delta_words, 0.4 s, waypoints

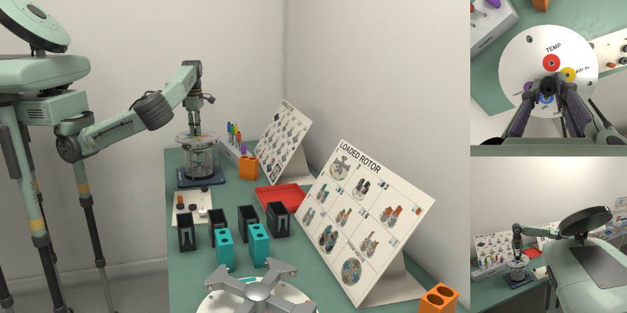R -169 413 1372, 1 100 0, -19 0 -98, 24. Base. Camera 624, -1 36 93, 100 3 0

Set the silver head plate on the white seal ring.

R left 1 down 10 close 10 B500500500
